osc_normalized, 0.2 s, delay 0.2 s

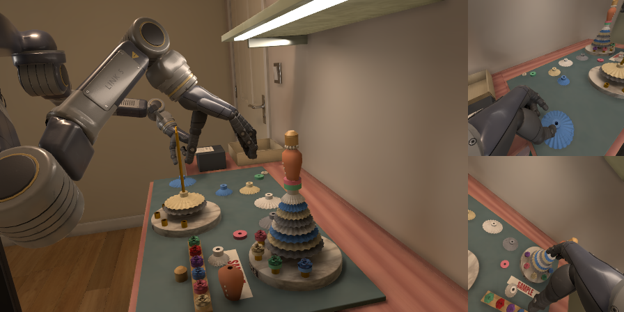R 499 -197 1079, 0 0 -100, 100 0 0, 96, tips 15 -12 123, 21 106 124, 4 106 125, -13 107 122, -28 104 102. L 432 335 927, -14 -48 -87, -96 29 0, 20, tips 15 -22 125, 15 -71 126, 7 -43 74, -10 -40 66, -22 -39 60. Base. Camera 422 -805 1245, 16 95 -27, 98 -19 -7

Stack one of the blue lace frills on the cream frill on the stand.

[0.000, 0.000, 0.000, 0.000, 0.000, 0.000, -1.00, 0.000, 0.000, 0.000, 0.000, 0.000, 0.000, 0.000, 0.000, 0.000, 0.000, 0.000, 0.000, 0.000, 0.000, 0.000, 0.000, 0.002, -0.009, 0.000, 0.000, 0.000, 0.59, 0.000, 0.000, 0.000, 0.000, 0.000, 0.000, 0.000, 0.000, 0.000, 0.000, 0.000, 0.000, 0.000, 0.000, 0.000, 0.000, 0.000, 0.000]
